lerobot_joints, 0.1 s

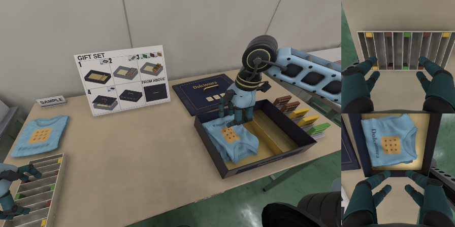R joints 101 81 -89 122 -81 99 43, 381 -317 190, 0 1 -100, -100 1 0, 29, tips 18 -23 132, 19 23 131, -19 22 131, -19 -23 131. L joints 93 87 -99 124 -93 85 35, 372 348 90, 0 -1 -100, 100 -3 0, 85, tips 19 50 131, 19 -51 131, -19 -49 131, -19 50 131. Torso joints 653. Base. Head -17 46. Camera 129 -24 555, 66 -21 -72, -30 -95 0
{"right_j1.pos": 101.2, "right_j2.pos": 80.6, "right_j3.pos": -88.6, "right_j4.pos": 122.5, "right_j5.pos": -81.0, "right_j6.pos": 99.1, "right_j7.pos": 43.4, "right_grip.pos": 26, "right_thumb_x.pos": 18.4, "right_thumb_y.pos": -22.6, "right_thumb_z.pos": 131.6, "right_index_x.pos": 18.6, "right_index_y.pos": 23.1, "right_index_z.pos": 131.2, "right_middle_x.pos": -18.6, "right_middle_y.pos": 22.5, "right_middle_z.pos": 131.2, "right_ring_x.pos": -18.6, "right_ring_y.pos": -23.1, "right_ring_z.pos": 131.3, "left_j1.pos": 92.9, "left_j2.pos": 87.3, "left_j3.pos": -98.9, "left_j4.pos": 124.2, "left_j5.pos": -93.0, "left_j6.pos": 84.6, "left_j7.pos": 35.3, "left_grip.pos": 76, "left_thumb_x.pos": 18.9, "left_thumb_y.pos": 49.8, "left_thumb_z.pos": 131.2, "left_index_x.pos": 18.6, "left_index_y.pos": -51.1, "left_index_z.pos": 131.5, "left_middle_x.pos": -18.6, "left_middle_y.pos": -49.4, "left_middle_z.pos": 131.2, "left_ring_x.pos": -18.6, "left_ring_y.pos": 49.8, "left_ring_z.pos": 131.3, "t1.pos": 653.5, "forward.pos": 0.0, "left.pos": 0.0, "turn_left.pos": 0.0, "pan.pos": -17.4, "tilt.pos": 46.1}

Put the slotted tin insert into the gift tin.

{"right_j1.pos": 101.2, "right_j2.pos": 80.6, "right_j3.pos": -88.6, "right_j4.pos": 122.5, "right_j5.pos": -81.0, "right_j6.pos": 99.1, "right_j7.pos": 43.4, "right_grip.pos": 27, "right_thumb_x.pos": 18.4, "right_thumb_y.pos": -22.6, "right_thumb_z.pos": 131.5, "right_index_x.pos": 18.6, "right_index_y.pos": 23.3, "right_index_z.pos": 131.2, "right_middle_x.pos": -18.6, "right_middle_y.pos": 22.6, "right_middle_z.pos": 131.2, "right_ring_x.pos": -18.6, "right_ring_y.pos": -23.0, "right_ring_z.pos": 131.3, "left_j1.pos": 92.3, "left_j2.pos": 88.7, "left_j3.pos": -99.1, "left_j4.pos": 123.4, "left_j5.pos": -93.8, "left_j6.pos": 84.1, "left_j7.pos": 34.9, "left_grip.pos": 72, "left_thumb_x.pos": 18.9, "left_thumb_y.pos": 49.8, "left_thumb_z.pos": 131.2, "left_index_x.pos": 18.6, "left_index_y.pos": -49.8, "left_index_z.pos": 131.4, "left_middle_x.pos": -18.6, "left_middle_y.pos": -49.9, "left_middle_z.pos": 131.2, "left_ring_x.pos": -18.6, "left_ring_y.pos": 49.7, "left_ring_z.pos": 131.3, "t1.pos": 653.5, "forward.pos": 0.0, "left.pos": 0.0, "turn_left.pos": 0.0, "pan.pos": -17.4, "tilt.pos": 46.1}
